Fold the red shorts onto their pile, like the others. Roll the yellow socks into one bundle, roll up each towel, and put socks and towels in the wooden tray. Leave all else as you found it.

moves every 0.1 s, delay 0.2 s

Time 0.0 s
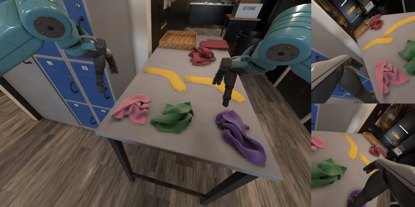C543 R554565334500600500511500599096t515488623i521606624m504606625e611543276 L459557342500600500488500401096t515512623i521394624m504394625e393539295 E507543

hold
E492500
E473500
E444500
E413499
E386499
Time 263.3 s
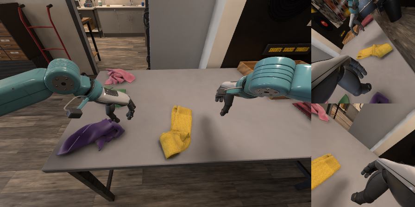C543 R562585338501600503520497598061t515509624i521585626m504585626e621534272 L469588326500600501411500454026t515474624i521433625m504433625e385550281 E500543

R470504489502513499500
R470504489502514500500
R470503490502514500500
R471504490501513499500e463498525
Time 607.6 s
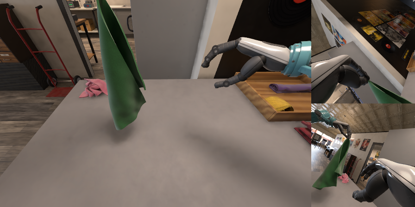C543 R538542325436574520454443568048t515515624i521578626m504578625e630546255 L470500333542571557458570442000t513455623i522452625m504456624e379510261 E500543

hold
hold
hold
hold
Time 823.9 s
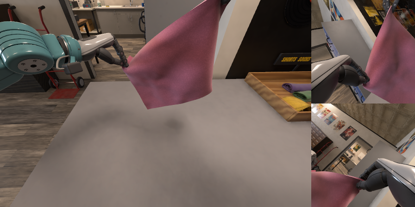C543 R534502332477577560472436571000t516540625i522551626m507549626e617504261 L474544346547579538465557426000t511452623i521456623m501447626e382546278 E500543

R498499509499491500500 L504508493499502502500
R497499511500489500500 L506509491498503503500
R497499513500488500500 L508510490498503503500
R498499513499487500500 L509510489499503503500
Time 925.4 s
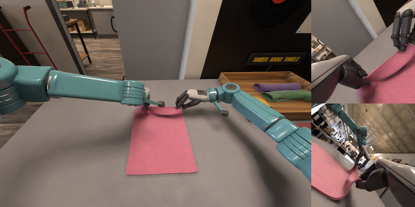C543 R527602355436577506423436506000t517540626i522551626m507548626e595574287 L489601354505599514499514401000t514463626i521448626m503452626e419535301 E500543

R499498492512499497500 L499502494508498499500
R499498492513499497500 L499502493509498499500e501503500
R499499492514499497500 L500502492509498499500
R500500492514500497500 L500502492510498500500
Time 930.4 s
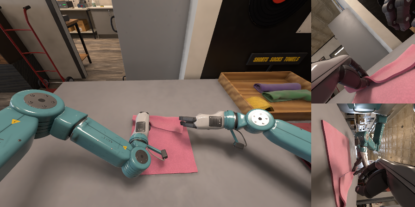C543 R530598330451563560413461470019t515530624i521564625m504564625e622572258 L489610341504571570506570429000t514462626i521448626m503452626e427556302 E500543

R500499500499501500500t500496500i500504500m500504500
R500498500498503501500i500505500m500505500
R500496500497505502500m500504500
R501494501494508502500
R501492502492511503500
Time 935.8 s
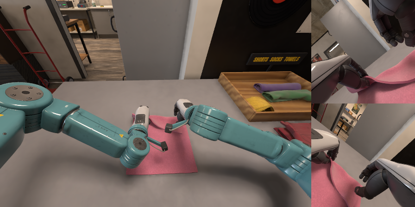C543 R522598333491596527502473596026t515527624i521567625m503567625e594582282 L489605342504579561506561421000t514462626i521448626m503452626e423551302 E500543

R496509482515503499500 L500492504495502503500e498486500
R497510483515503499500 L501492504495502503500e498484500
R497510485513503499500 L501493504495502503500
R497509488510502499500 L500495503496501502500
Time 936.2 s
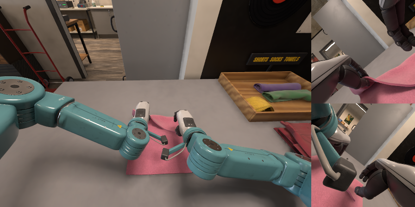C543 R520601325493586551506450586026t515527624i521567625m504567625e594590275 L489602344502584554502554416000t514463626i521448626m503452626e422544302 E500543

R498506493506501499500 L500496502497501501500
L500498501
R500501499501500500500
hold
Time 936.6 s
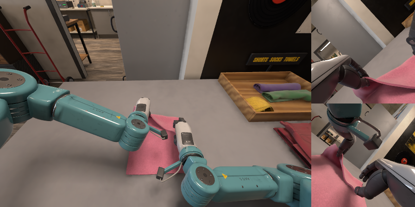C543 R520604321496579561507439579026t515527624i521567625m504567625e593594272 L489600345501587550499550413000t514463626i521448626m503452626e421542302 E500543

hold
hold
R499501501
R498502502501501500500
R497504503501502500500
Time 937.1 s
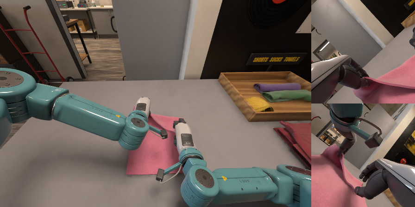C543 R520604321496579562507439579026t515527624i521567625m504567625e593594272 L489600345501587550499550413000t514463626i521448626m503452626e421542302 E500543

R496506504501502500500e494502504
R496506505502501500500
R497505506502501500500
R498505506501501500500
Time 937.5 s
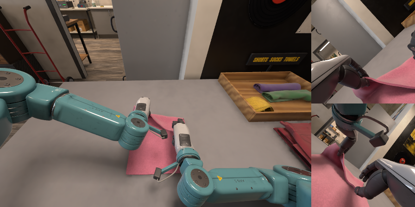C543 R518606323497577563509437577026t515527624i521567625m504567625e590595273 L489600345501587550499550413000t514463626i521448626m503452626e421542302 E500543

R498505506
R499505506500501500500
R500504507
R500503508
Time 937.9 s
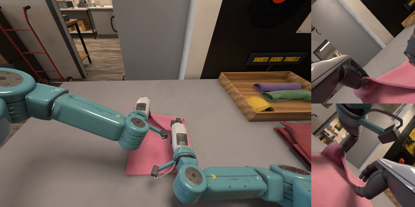C543 R517608325498577564510436576026t515527624i521567625m504567625e589595273 L489600345501587550499550413000t514463626i521448626m503452626e421542302 E500543

R500502508
R501501508
R501500508
R501500508
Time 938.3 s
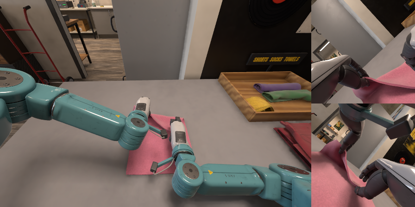C543 R517609329498577564510436576026t515527624i521567625m504567625e589595274 L489600345501587550499550413000t514463626i521448626m503452626e421542302 E500543

R501500508
R501500509
R501499509
R501499507e501495504
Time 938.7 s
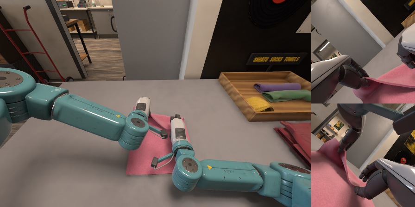C543 R518610332498577564510436576026t515527624i521567625m504567625e589594274 L489600345501587550499550413000t514463626i521448626m503452626e421542302 E500543

R500500504
R500500502
hold
hold
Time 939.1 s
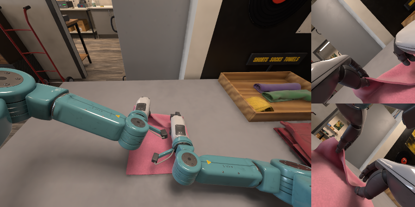C543 R518610335499577564510436576026t515527624i521567625m504567625e589593276 L489600345501587550499550413000t514463626i521448626m503452626e421542302 E500543

hold
R500500501500499500500 L500500501
R501501503500498500500 L500501502501499500500
R502501506501497500500 L500502503502499499500
R502500507501497500500 L500503504502499499500
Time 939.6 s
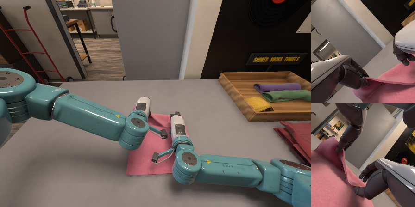C543 R518610335498577564510436576026t515527624i521567625m504567625e590593276 L489600345501587550499550413000t514463626i521448626m503452626e421542302 E500543

R502500507500498499500 L500503504502500499500
R502500507500498500500 L500504503503500498500
R502501508500498500500 L500504503503499498500
R502501508 L500504503503499499500
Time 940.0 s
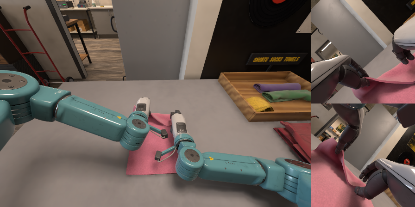C543 R519610338496576565506436576026t515527624i521567625m504567625e592591276 L489601347502585553500553415000t514463626i521448626m503452626e421545302 E500543

R502500507 L500505502504499499500
R502500507 L500505502504499499500
R502500508 L500505501504499499500
R502499507 L500506501504499500500
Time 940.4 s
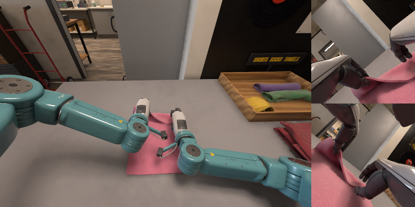C543 R519610341495576565505436576026t515527624i521567625m504567625e593590276 L489603348503582557503556418000t514463626i521448626m503452626e422547302 E500543

R502499506 L499505501503499500500
R501500504 L499504501502500500500
R500500502 L500502500501500500500
L500501500
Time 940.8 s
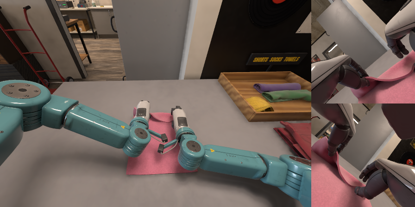C543 R520610344495576565505436576026t515527624i521567625m504567625e593589277 L489605349503579561504561421000t514463626i521448626m503452626e423550302 E500543

hold
hold
hold
R501499496 L500501500
R502496492499500500500e504497501 L499502500
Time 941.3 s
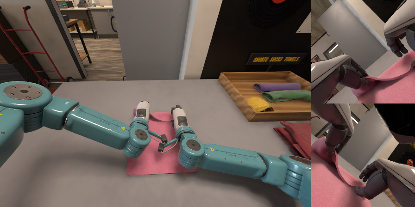C543 R520610345495576565505435576026t515527624i521567625m504567625e593589277 L489606349503579562504561421000t514463626i521448626m503452626e424550302 E500543

R503490493496499500500 L499503500
R504485497491497501500 L499503500e501499500
R504485500488496501500 L499503499e502499500
R502487503485496501500 L500502499501500500500
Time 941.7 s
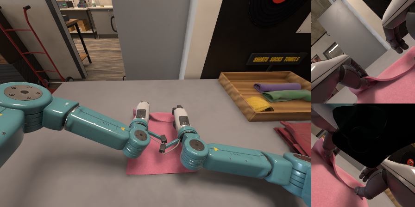C543 R522606342493580560504441580026t515527624i521567625m504567625e596586278 L489607349502579561504561421000t514463626i521448626m503452626e424551302 E500543

R501489507484497500500 L500503499502500499500
R500490511484498500500 L500503499503500499500
R500492514485499500500 L500503499503500499500
R501494516485499500500 L500502499503500498500
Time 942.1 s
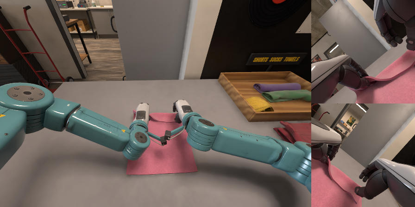C543 R522602344491591540500460592026t515527624i521567625m504567625e597579283 L489608348503577563505563423000t514462626i521448626m503452626e424552302 E500543

R500497515484499500500 L499502499
R500499513484499500500e492485514 L499502499502500500500
R500500512484500500500 L500502499502500500500
R500501512485500500500
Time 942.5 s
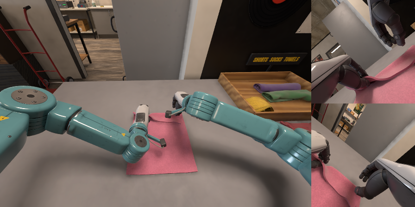C543 R522600349490598520499480598026t515527624i521567625m504567625e594575287 L488608348504575565506565424000t514462626i521448626m503452626e424553302 E500543

R500504512485500500500 L500501499
R501506511485500500500 L500501499501500500500
R500505509488500500500
R500504506492500500500 L500501500
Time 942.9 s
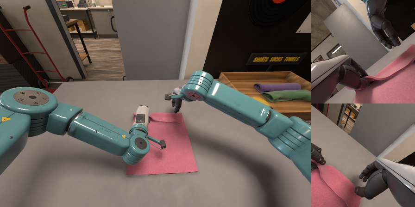C543 R522601353491600497498503600026t515527624i521567625m504567625e589570292 L488609348504574567506566425000t514462626i521448626m503452626e424554302 E500543

R500502503496500500500
hold
hold
R500502499
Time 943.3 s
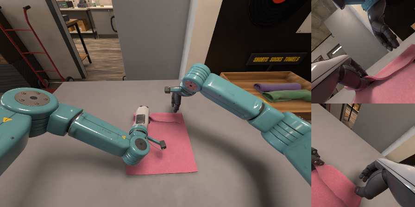C543 R522603355490599486498514599026t515527624i521567625m504567625e585568295 L488609348504574567506567426000t514462626i521448626m503452626e425555302 E500543

R499505499499500500500
R497508499
R496510498498500500500
R498511498498501499500
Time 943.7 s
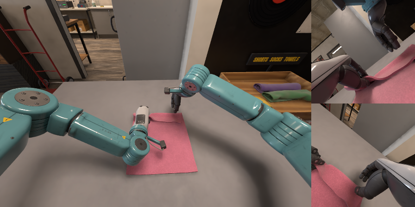C543 R521605354490598485498515599026t515527624i521567625m504567625e585569295 L489609348504574567506567426000t514462626i521448626m503452626e425555302 E500543

R499512499498500499500
R499512499498500500500
R499511499497500501500
R500509500
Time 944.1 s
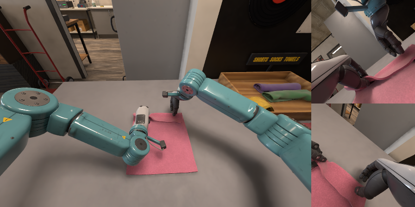C543 R521610354491598482499518598026t515527624i521567625m504567625e583571294 L489609348504574567506567426000t514462626i521448626m503452626e425555302 E500543

R500506500498500500500
R500504500
hold
hold
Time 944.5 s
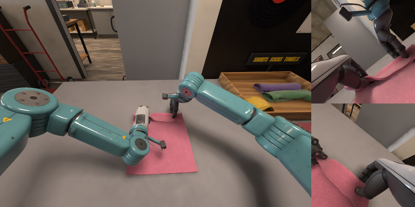C543 R521612353491597479499521598026t515527624i521567625m504567625e583572294 L488609348504574567506567426000t514462626i521448626m503452626e425555302 E500543

hold
R500500500496500500500t500504500i500496500m500495500
R500500500493500500500
R500500500491500500500m500495500
R500500499491500500500t500503500i500496500m500495500
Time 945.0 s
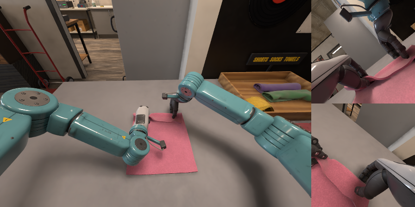C543 R521613353491597477499523597024t515527624i521566625m504566625e582571295 L488609348504574567506567426000t514462626i521448626m503452626e425555302 E500543

R500500499491500499500t500503500m500495500
R500501499491500499500i500496500m500495500
R500500499491500500500t500503500i500496500m500495500
R500500499491500500500t500503500i500496500m500495500
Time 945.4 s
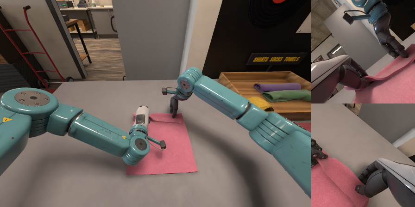C543 R521613353491593464499536593014t516532624i521561625m505560625e578569297 L488609348504574567506567426000t514462626i521448626m503452626e425555302 E500543

R500500500494500500500t499503500i500496500m500495500
Rt499504500i500496500m500495500
Ri500495500m500495500
Rt500505500i500495500m500494499
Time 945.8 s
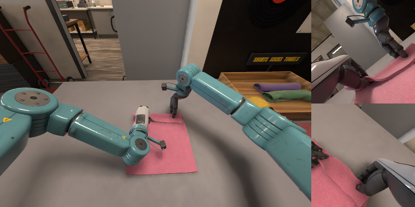C543 R521612352491588453499547588006t515535624i521557625m505554626e573567298 L489609348504574567506567426000t514462626i521448626m503452626e425555302 E500543

Rt500507500i500494500
Rt500503499i500493499
Rt500506498i499496499m500497498
Rt501519494i498489496m500492496
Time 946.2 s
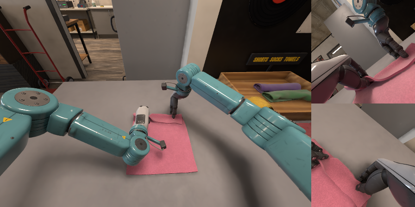C543 R521612352491588453499547588003t515534626i522553626m504551627e573567298 L489609348504574567506567426000t514462626i521448626m503452626e425555302 E500543

Rt503532488i498483492m501488494
Rt505539482i498478488m501486492 L500500499
L500501496
Ri499478489 L500502493
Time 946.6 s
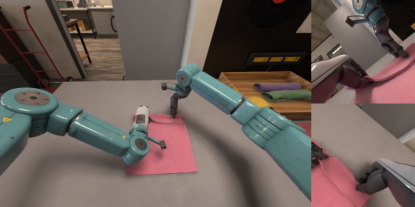C543 R521612352491588453499547588001t515535626i520550626m507550626e573567298 L489609348504574567506567426000t514462626i521448626m503452626e425555302 E500543

hold
hold
L500500500
hold
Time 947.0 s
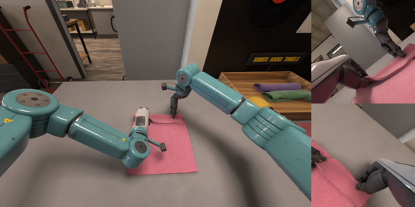C543 R521612352491588453499547588000t515535625i521550626m505550626e573567298 L489610346504574567506567426000t514462626i521448626m503452626e425555302 E500543

hold
L500498499t505464482m502512493
L500496499t504473488i498515492m502506495
Lt502493496i500497499m501492499
Lt501507499i502487501m500485501
Lt500510500i503488501m499487500
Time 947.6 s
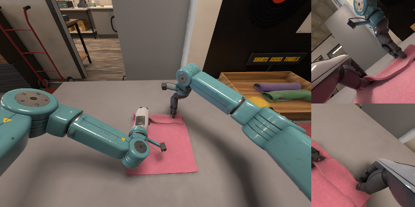C543 R521612352491588453499547588000t515535625i521550626m505550626e573567298 L489609345504574567506567426000t516462625i517447625m505448626e424555302 E500543

Lt499512500i502491499m499490499
Lt499505500i501498499m500497499
hold
hold
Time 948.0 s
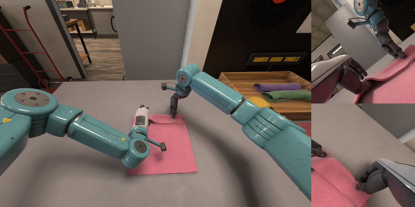C543 R521612352491588453499547588000t515535625i521550626m505550626e573567298 L488609345504574567506567426021t515471624i521435625m504435625e424555302 E500543

L500499494e502497501
L499498489
L499495489499500500500
L500494490497500500500
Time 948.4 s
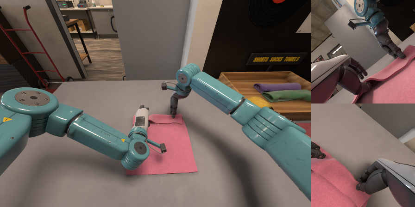C543 R521612352491588453499547588000t515535625i521550626m505550626e573567298 L488608343505574567506567426021t515471624i522435625m504436625e425554302 E500543

L500492491495500500500
L500491493493500500500
L500493496495500500500
L500498499
